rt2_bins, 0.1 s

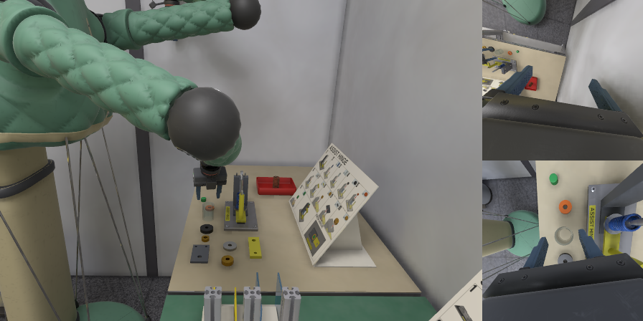R 504 50 100, -8 38 -92, 98 21 0, 60. L 301 577 641, 0 0 -100, 0 100 0, 110. Base. Camera 586 -991 602, 3 94 -33, 100 -2 3

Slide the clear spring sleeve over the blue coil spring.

0 128 128 122 128 128 128 116 128 128 128 128 128 128 0 128 128 128
